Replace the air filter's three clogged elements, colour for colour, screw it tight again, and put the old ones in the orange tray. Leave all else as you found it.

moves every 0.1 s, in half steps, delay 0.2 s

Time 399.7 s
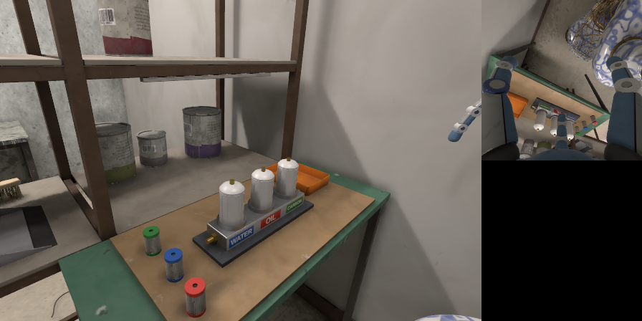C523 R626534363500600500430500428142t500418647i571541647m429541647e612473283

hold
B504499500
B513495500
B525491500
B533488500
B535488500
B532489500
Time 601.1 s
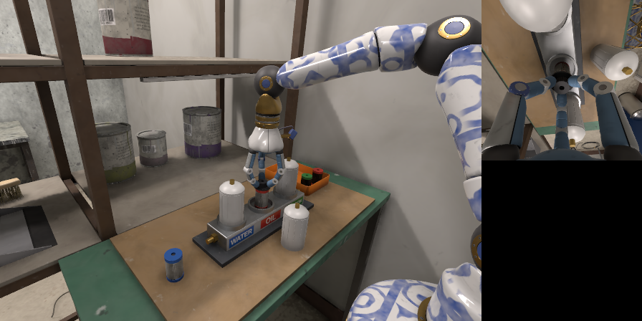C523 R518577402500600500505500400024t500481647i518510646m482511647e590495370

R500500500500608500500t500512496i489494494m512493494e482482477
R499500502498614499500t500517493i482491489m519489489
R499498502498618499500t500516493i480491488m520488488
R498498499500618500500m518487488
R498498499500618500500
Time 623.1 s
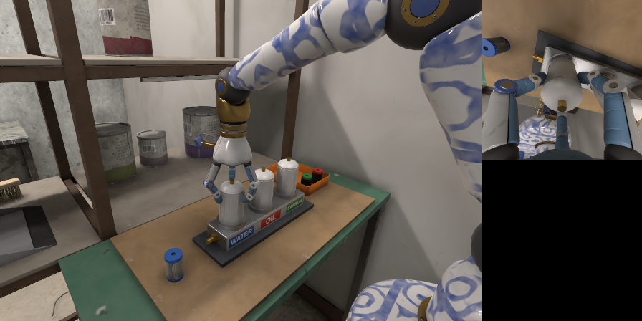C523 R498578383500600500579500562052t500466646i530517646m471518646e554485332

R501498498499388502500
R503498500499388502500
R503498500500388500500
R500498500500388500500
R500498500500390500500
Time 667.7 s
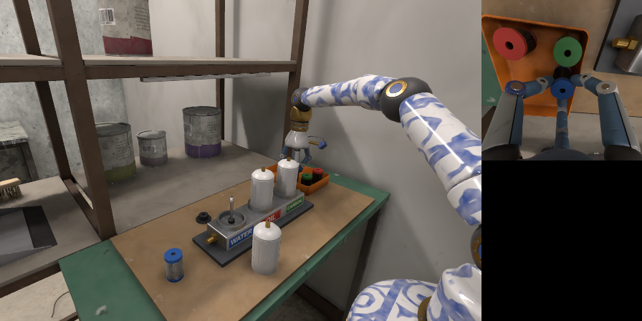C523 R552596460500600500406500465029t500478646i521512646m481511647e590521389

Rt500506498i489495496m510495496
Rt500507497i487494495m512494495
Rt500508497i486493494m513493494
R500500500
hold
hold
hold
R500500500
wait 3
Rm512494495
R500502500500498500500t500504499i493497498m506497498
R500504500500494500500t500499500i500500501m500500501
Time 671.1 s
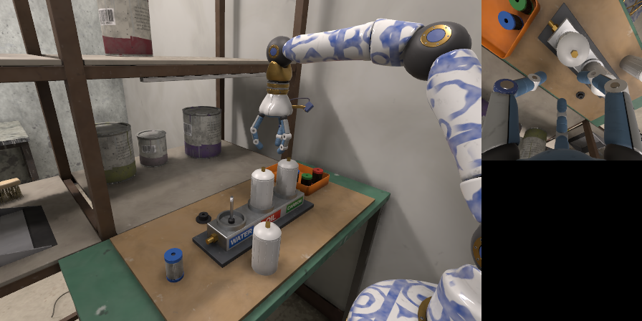C523 R525561424500600500451500413056t500464647i531518646m469518646e586497372

R435498415499464502500
R435502415497466500500
R437508417497466500500
R438516419500466500500
R439526421500466500500
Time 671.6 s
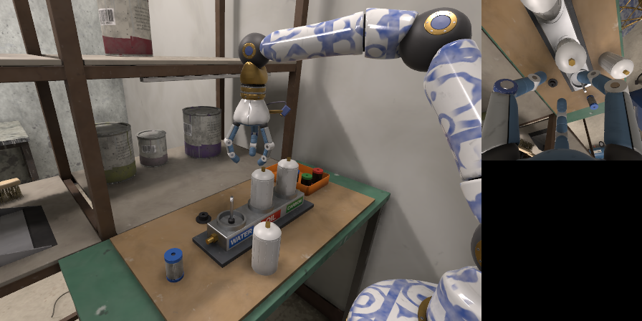C523 R509561404500600500478500403056t500464647i531518646m469518646e580493366

R439534421499466502500e465516504
R441538422499466502500
R441540422499466502500
R441544425499466502500
R444550427499466502500
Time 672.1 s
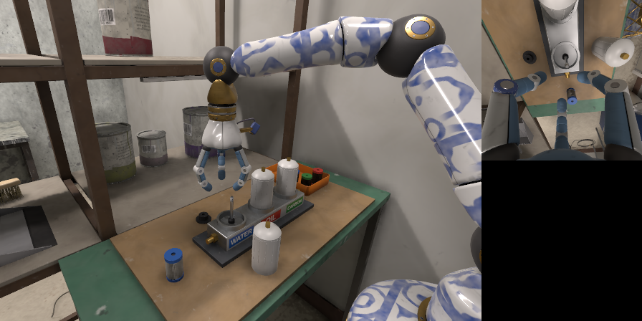C523 R491570380501600500513500401056t500464647i531518646m469518646e570496365

R446554428499466502500
R448556429502466501500
R450552436502474501500
R457546444499480502500
R468534459
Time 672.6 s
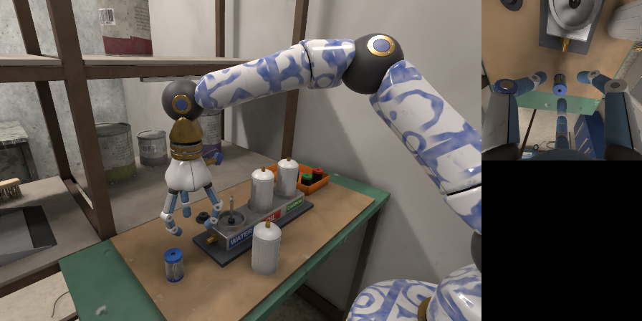C523 R476584361501600500543500410056t500464647i531518646m469518646e556503365

R480522473499496502500
R492510487
R498502496e499504504
Re501504506
hold
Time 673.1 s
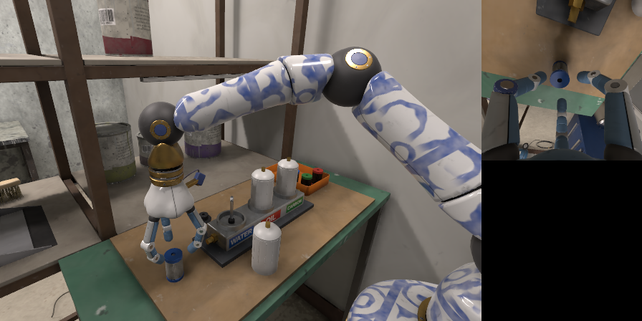C523 R469591353500600500550499413056t500464647i531518646m469518646e547508363

hold
R499506502t500505500i496498500m504498500
R499516502
R498528503502500501500t500505500m504498500
R496536502t500505500i497498500m504498500
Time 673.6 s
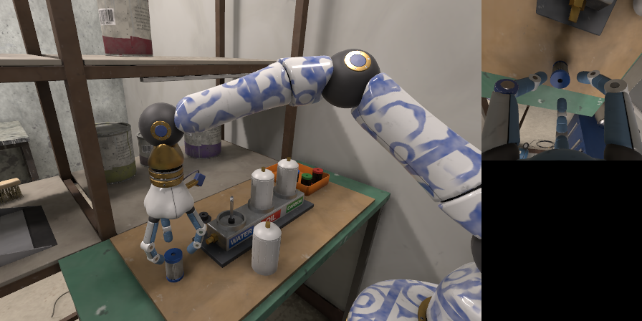C523 R469591353500600499550499413055t500465647i531518646m470518646e547509363

R496538502t500505500i497498500m504497500
R499536502t500505500i497498500
R502526501t500505500i497498500m504497500
R501516498500500500500t500505500i497498500m504498500
Rt500505500i497498500m504498500
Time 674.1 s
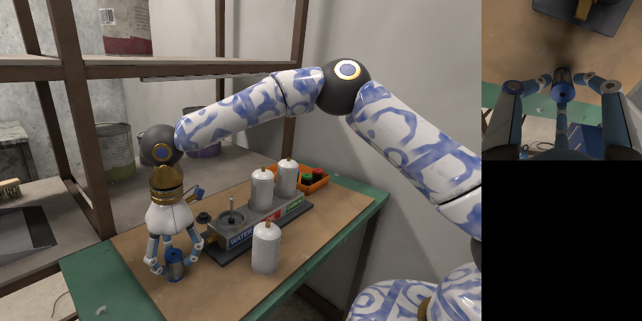C523 R468601353500600500550500413039t500474647i525515646m476514646e545513364

R500502500t500505500i497498500m504498500
Rt500500499i497498500m504498500
Rt500503499i497498499m503498499
Rt500507497i492496497m508495496
Rt500512495i487493494m513492493
hold
Ri487493494
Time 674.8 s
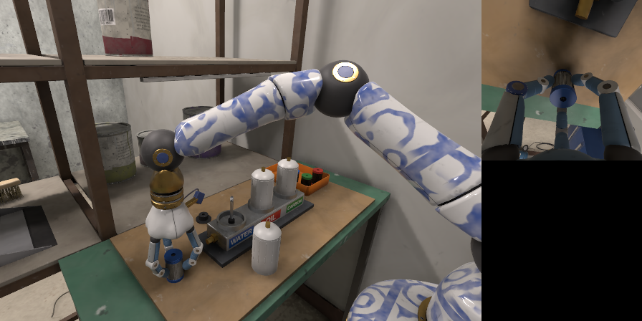C523 R468602353500600500550500413031t500479647i522513646m480512647e544513365

R500496500
R500486500
R503472502i488493495
R510456510500504500500
R521440523500508500500
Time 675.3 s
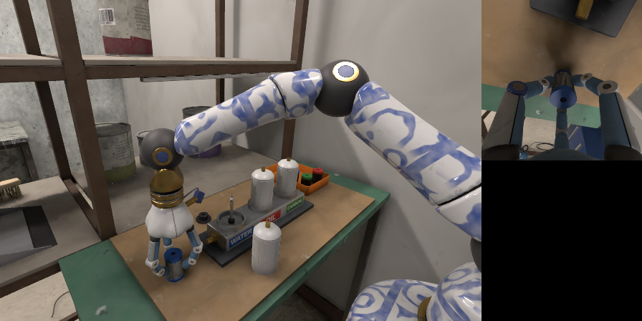C523 R468602353500600500550500413029t500480646i521513646m481511646e544513364

R534432538500514500500
R546434549500516500500e555464510
R551436555498518499500
R552438558500520497500
R553440556501520498500
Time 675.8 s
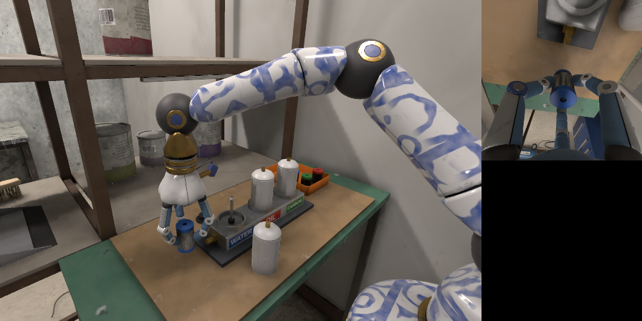C523 R475586361499600500542501409029t500480646i521513646m481511646e554504365

R553440556500518500500
R553444556498516499500
R548454553500516497500
R540476544501512498500
R531494532
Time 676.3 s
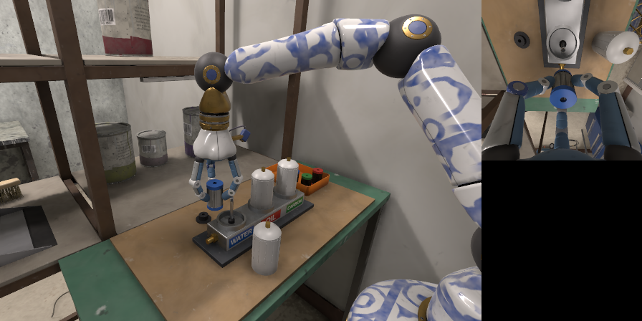C523 R490570376499600500525500403029t500480646i521513646m481511646e570495365

R519504521498502499500
R511504513
hold
hold
hold
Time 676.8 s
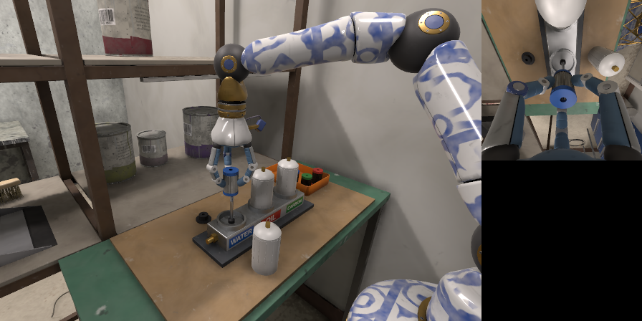C523 R497568384500600500519500402029t500480646i521513646m481511646e575494365

R503512500
R504526498
R503544500
R500556500e497516518
R500556500e496518519
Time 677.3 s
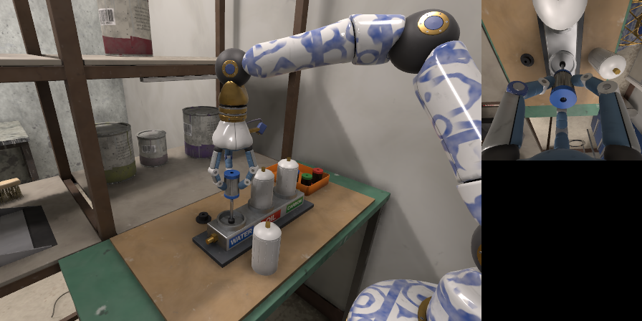C523 R498570384500600500519500402029t500480646i521513646m481511646e575494366

R500550500502500501500e497514515
R501538498
R501528498
R500522500
R500520500
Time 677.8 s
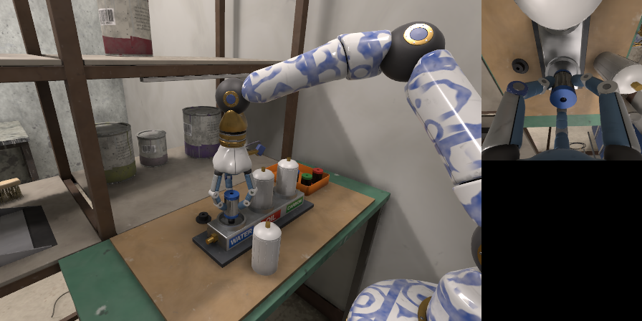C523 R498584384500600500519500402029t500480646i521513646m481511646e574498370

R500516500
R500512500
hold
hold
R500500500
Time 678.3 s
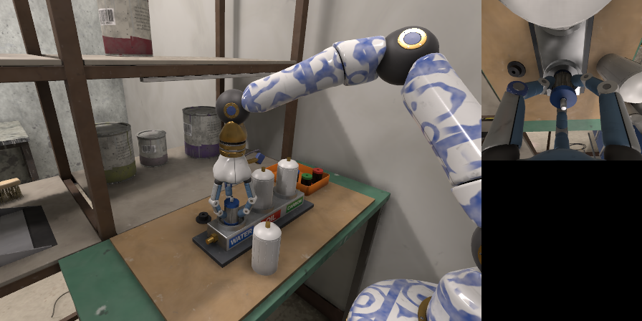C523 R498589384500600500519500402029t500480646i522513646m481511646e573499371

hold
hold
hold
R500500500
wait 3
Rt500509497i489492495
R500502500500496500500t500504499i495496498m506496498
R500504500500494500500t500500499i500501500m500500501
Rt500499500i501501500m499501500
R500502500500498500500t500499500i501501500m499501500
R500500500t500498500i502501500m498501499
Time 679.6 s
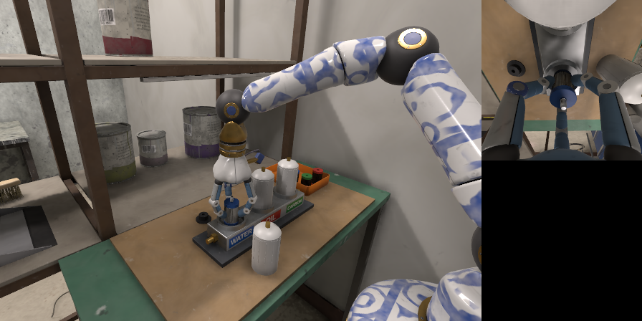C523 R498589384500600500522500402030t500479646i522513646m480511646e573499371

R500494500t500497500i503502500m497502500
R500482500t500491500i506503500m495503500
R500468500t500493500i504502500
R502446501i501501500
R499432502500502500500t500498500m498501500
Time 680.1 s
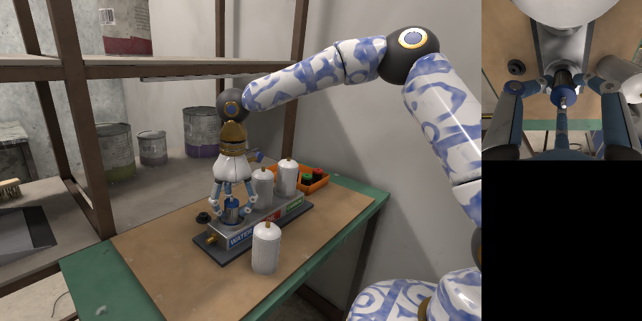C523 R498587384500600500523500403039t500475646i526515646m477514646e574499370

R492438507
R481454519498502499500
R463480537498504499500i500499501
R451502551
R452530549501504498500
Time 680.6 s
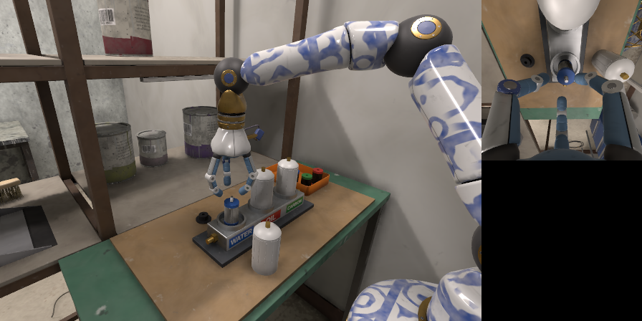C523 R496573385500600500521500402046t500469646i527516646m473516646e574496367

R460554540503504500500
R463574537502504501500
R466586537
R468590534502502501500
R473580527e471558519
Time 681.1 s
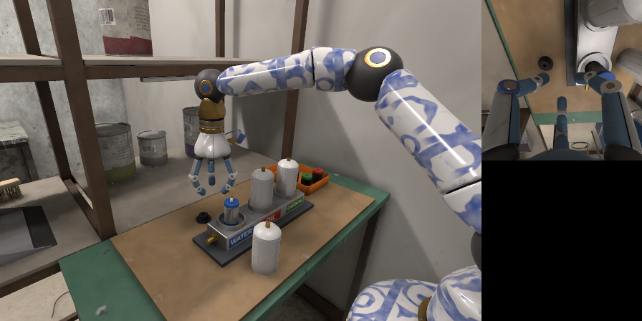C523 R484582397501600499518499402046t500469646i527515647m473516646e560509373

R480560520503502502500
R487540515
R494518508
hold
hold
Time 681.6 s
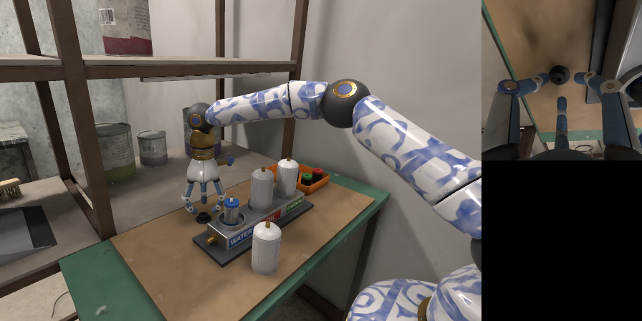C523 R478600404500600500516500401046t500469646i527515647m473516646e553522377

hold
hold
R498508499t500504500i495497500m504498500
R497514500
R497522500t500504500i495497500m504498500
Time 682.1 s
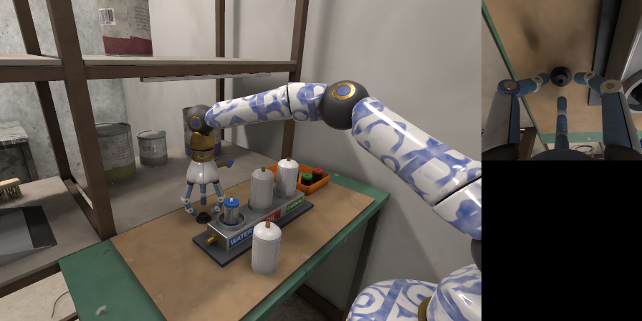C523 R478601404500600501516501401046t500469646i527515647m473516646e553523377

R497524500t500504500i495497500m504497500
R499522502t500504500i495497500m504497500
R500514500t500504500i495497500m504497500
R500506500t500504500i495497499m504498500
Rt500504500i495497499m504498500
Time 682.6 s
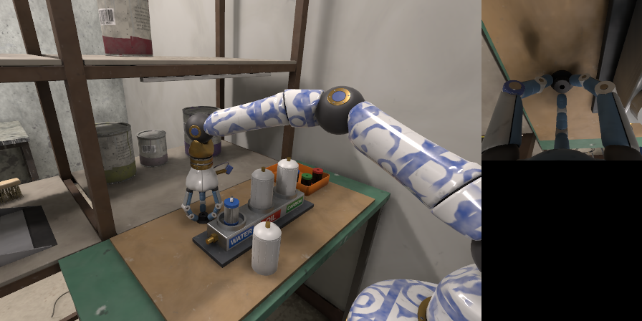C523 R477607405500600500516500401031t500476646i519511647m479512646e552525378

Rt500504500i495498500m504498500
Rt500504500i500501500m504498500
Rt500502499i496498498m504498498
Rt500508496i489494494m511493494
Rt500513493i481489489m517490489
Rt500511495i486492492m513492493
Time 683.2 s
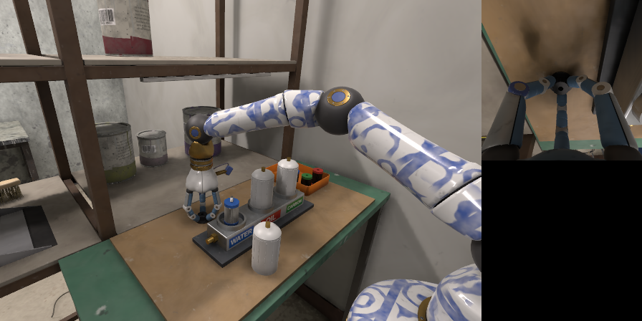C523 R477607405500600501516501401023t500480647i516509647m483510647e551526378

hold
Ri487492493
R500498500
R500486500
R502468497
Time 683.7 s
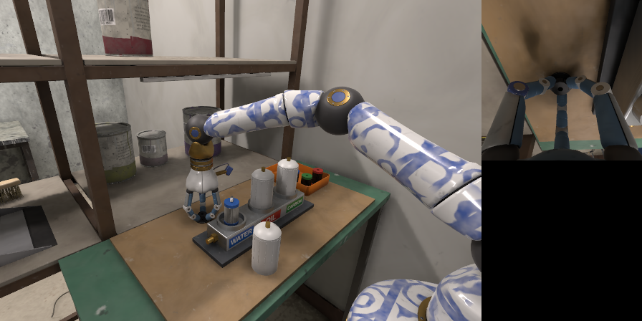C523 R477607405500600501516501401020t500481646i514508646m484509646e551526378

R510444490500496500500
R519426481498492499500
R530414470498490499500t500511495i486491492m513492493
R539412464500488500500t500513494i485490491m515490492
R545410456500486500500t500514493i483489489m517489490e555436483
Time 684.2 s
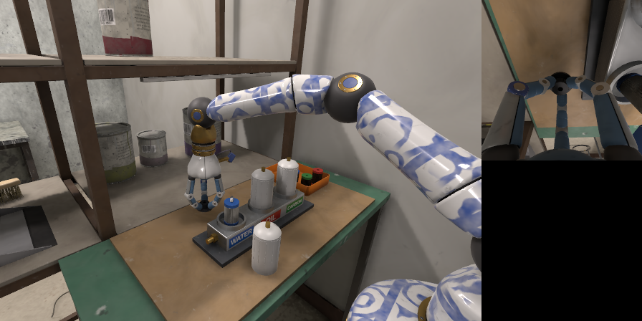C523 R480594402500600500520500402020t500481646i514508646m484509646e555519376

R546414454498486499500t500515493i482488489m518489490e554442480
R545432456497486498500
R545450456498488499500
R541478458498492499500
R537500463498494499500
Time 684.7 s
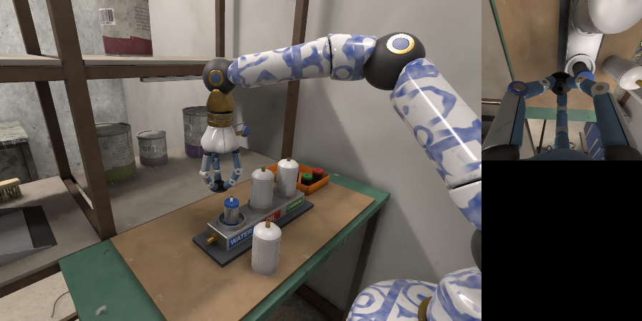C523 R491573390500600501532501405020t500481646i514508646m485509646e568502371

R523508475
R515506486
Rt500513494i485490491m514490492
R501500498t500510495i488492493m511492494
R500500500498500499500
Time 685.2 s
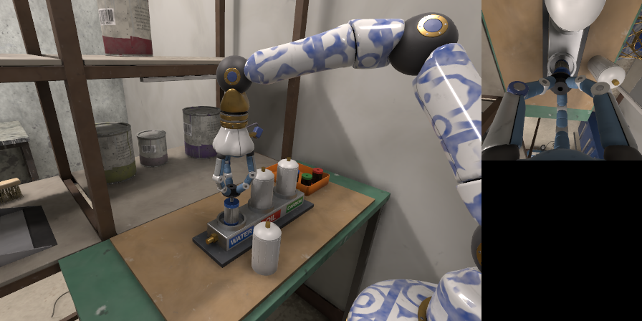C523 R498573383500600501535501406020t500481646i514508646m485509646e576495367

R500500500m511492494
R500500500t500511495
R501504498
R501508498
R500510500
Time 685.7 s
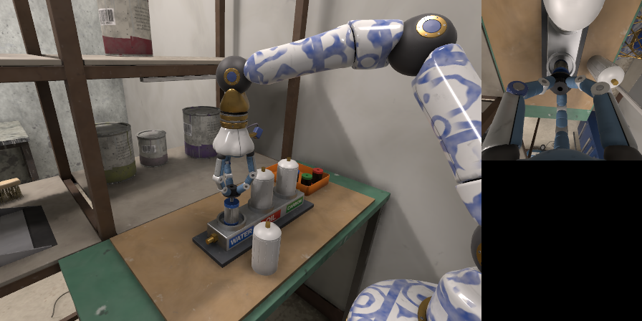C523 R498573383500600500535500406020t500480646i515507646m485509646e576495367

R500512500
R500512500
R500510500
R500510500
R500510500
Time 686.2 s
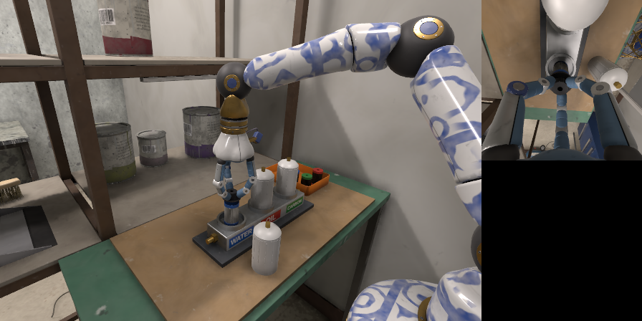C523 R498576383501600500535500406020t500480646i515507646m485509646e576496368

R500506500
Rt500512495i487491492m511490493
Rt500513494i485490491m513489492
R500502500t500515493i483489489m515488490
R500502500499506502500t500516493i482488489m516488490
R498502499500534500500
R498502499498564499500t500515493
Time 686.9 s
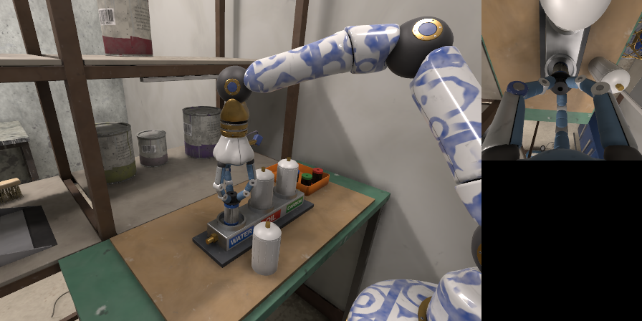C523 R499577383500600500535500406020t500480646i515508646m485509646e576496368

R497502500498590499500
R497502500498606499500e487484478
R497502500500610500500
R497502500500612500500
R497502500498610499500
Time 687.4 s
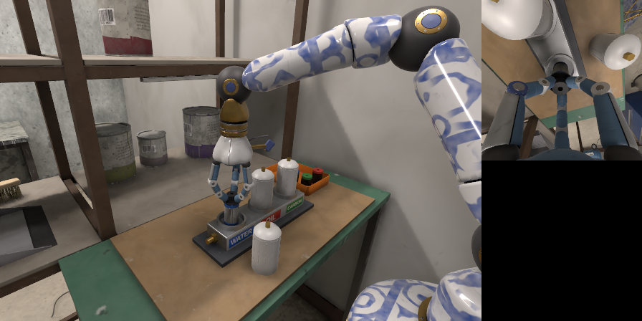C523 R498577383500600500474500403020t500481646i515507646m485509646e574493363

R496502502498610499500
R498502503500610500500
R498502503500610500500e489494482
R499502502500610500500
R500502503500610500500
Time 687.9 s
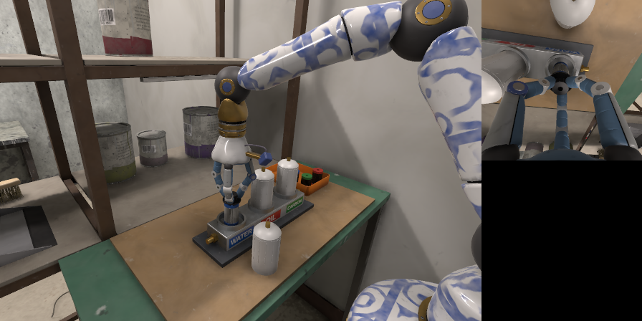C523 R498577383500600500404500473020t500481646i515507646m485509646e569489356

R500504503500610500500m515487491
R500504503500612500500
R500504503500612500500
R500504503500608500500
R502504501500608500500
